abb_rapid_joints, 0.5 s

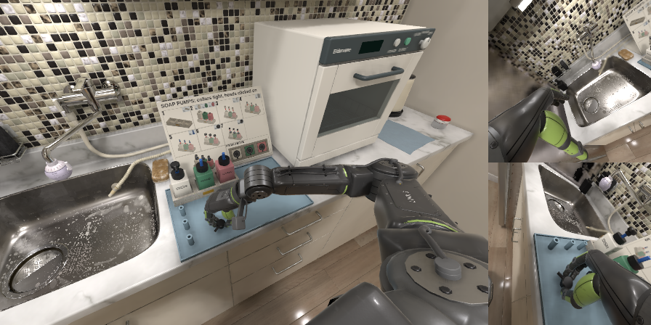R joints 57 55 -74 122 56 -55 21, 415 -128 879, 0 0 -100, 69 73 0, 20, tips 15 28 124, 24 63 125, 6 64 125, -10 40 63, -21 39 57. L joints 11 107 31 102 105 -91 20, 363 422 1268, 0 0 -100, -100 0 0, 96, tips 15 12 123, 21 -106 124, 4 -106 125, -13 -107 122, -28 -104 102. Torso joints 429. Base. Head -28 41. Camera 95 -38 1406, 66 -35 -66, -47 -88 0
T_ROB_R: MoveAbsJ [56.7,55.3,-73.8,121.7,55.6,-54.6,21.2], vmax, fine, tool0;
T_ROB_R: g_MoveTo 20.2;
T_ROB_R: Set_thumb [14.8,28.5,123.8];
T_ROB_R: Set_index [24.2,63.0,125.5];
T_ROB_R: Set_middle [5.7,64.3,124.9];
T_ROB_R: Set_ring [-9.6,40.1,63.1];
T_ROB_R: Set_little [-20.8,39.0,56.7];
T_ROB_L: MoveAbsJ [10.8,106.6,31.0,102.4,105.3,-90.5,20.4], vmax, fine, tool0;
T_ROB_L: g_MoveTo 96.0;
T_ROB_L: Set_thumb [15.0,12.0,123.1];
T_ROB_L: Set_index [21.1,-105.6,124.2];
T_ROB_L: Set_middle [4.0,-106.2,125.3];
T_ROB_L: Set_ring [-12.6,-106.9,121.5];
T_ROB_L: Set_little [-28.1,-104.4,102.2];
Set_torso [428.8];
Set_base [0.0,0.0,0.0];
Set_head [-28.0,41.1];

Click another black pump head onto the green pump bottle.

T_ROB_R: MoveAbsJ [66.4,53.1,-71.2,112.3,79.1,-58.1,-3.9], vmax, fine, tool0;
T_ROB_R: g_MoveTo 5.4;
T_ROB_R: Set_thumb [16.7,47.5,118.0];
T_ROB_R: Set_index [22.0,53.1,122.5];
T_ROB_R: Set_middle [5.8,56.0,122.0];
T_ROB_R: Set_ring [-9.5,40.7,57.8];
T_ROB_R: Set_little [-20.8,39.8,53.3];
